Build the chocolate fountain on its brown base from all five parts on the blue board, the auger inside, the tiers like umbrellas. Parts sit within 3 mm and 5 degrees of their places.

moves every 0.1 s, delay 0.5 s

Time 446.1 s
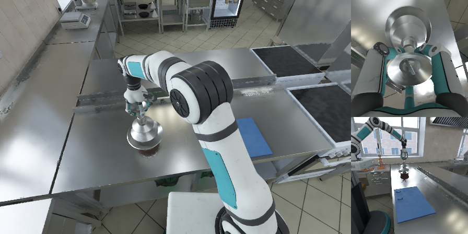C551 R454652386498600498402498482043t500472646i528492646m518525647r483524646l471491646e513553310

R501510499
R501509499
R501504499
R502500498
hold
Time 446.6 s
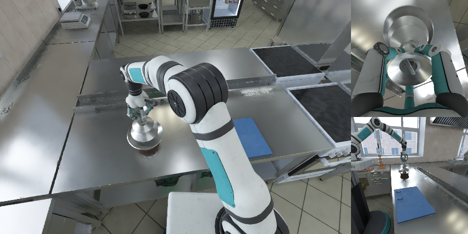C551 R455659386498600498402498482043t500472646i528492646m518525647r483524646l471491646e511555312

hold
Rt500509496i489504496m487486491r510486493l515508493
Rt500503499i496501499m495495498r503495498l505503498
Rt500499500i501500500m500501500r500500501l499500500
Rr500501500
Rt500499500i501500500m500500499
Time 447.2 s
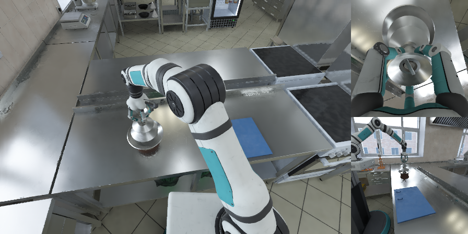C551 R455663386498600498402498482043t500472646i527492646m518525647r483524646l471491646e511556313

Rm500500499r500500499l500500499
Rt500497500i503499500m502502500r499501500l498499500
Rt500492500i507497500m504506500r496505500l493498500
Rt500489500i512495500m506508500r493509499l488496500
R501499499t500488500i512495500m507509499r492510499l488496500
Rt500489500i512496501m507509500r493509500l489496500
Rt500499500i501500500m501500500r500500501l500499500
Rt500499500i501500500m501501500r500500501l499499500
Rt500497500i503499500m502502500r498502500l497499500
Rt500492500i508497500m504506500r495506500l492498500
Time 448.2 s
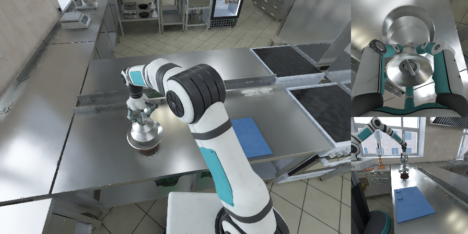C551 R455663386498600498402498482060t500462646i535489646m522531647r478531647l464489646e511556313

Rt500490500i510497500m506508500r494509500l490497500
Rt500489500i511496500m507509500r493509500l489497500
Rt500490500i510497500m506509500r494509500l490497500
Rl494498500
hold
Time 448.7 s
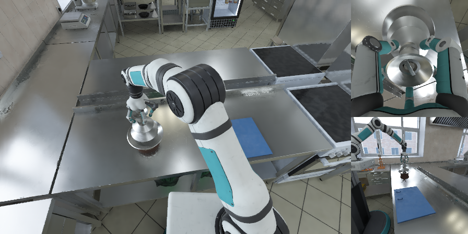C551 R455663386498600498402498482078t500453646i545486646m528538647r472538647l455485646e511556313

hold
hold
hold
R501490499
R501479499
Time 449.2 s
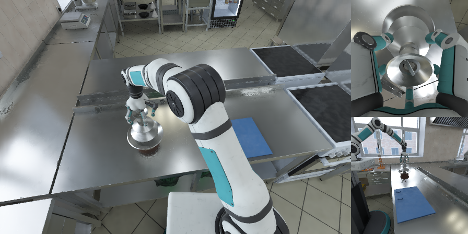C551 R455663386498600498402498482107t500438646i558481646m536550647r464550647l441481646e511556313

R502467498
R503459496
R508458489
R514462480
R521471472
R526480466
R527486464
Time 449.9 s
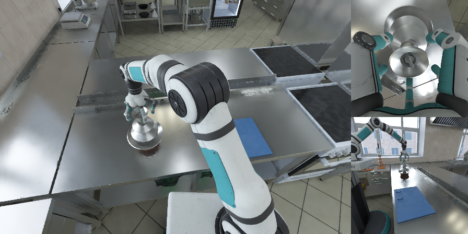C551 R455655386498600498402498482108t500438646i559481646m536550647r464550647l441481646e512553310

R526490465
R521493472
R514495481
R507497490
hold
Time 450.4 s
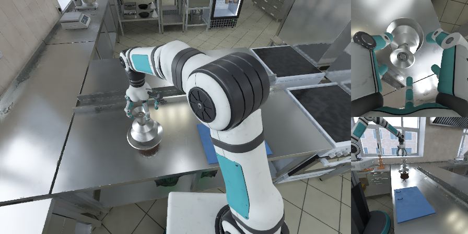C551 R462639376498600499402498482108t500438646i559481646m536550647r464550647l441481646e522541297

hold
R502499499
hold
hold
hold
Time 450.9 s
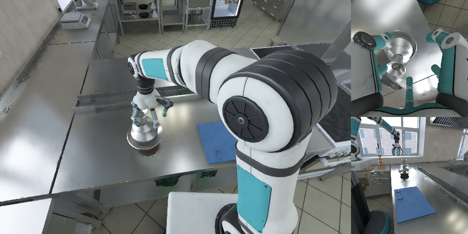C551 R472635362498600499402498482108t500438646i559481646m536550647r464550647l441481646e530534287

hold
hold
hold
hold
hold
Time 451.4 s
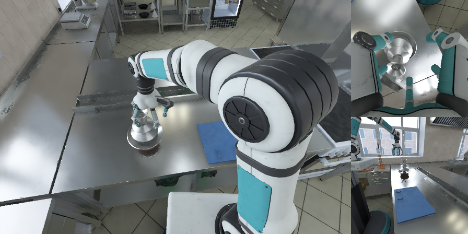C551 R473635362498600498402498482108t500438646i559481646m536550647r464550647l441481646e530534287

hold
hold
hold
hold
hold
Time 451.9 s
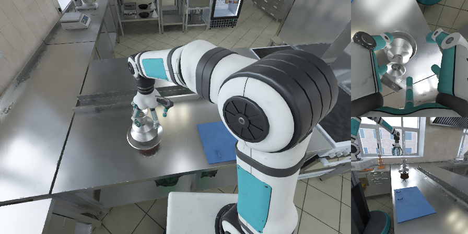C551 R473635362498600498402498482108t500438646i559481646m536550647r464550647l441481646e530534287

hold
hold
hold
hold
hold
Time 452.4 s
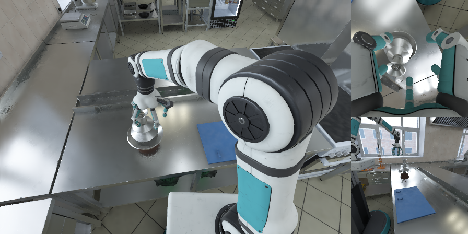C551 R473635362498600498402498482108t500438646i559481646m536550647r464550647l441481646e530534287

done
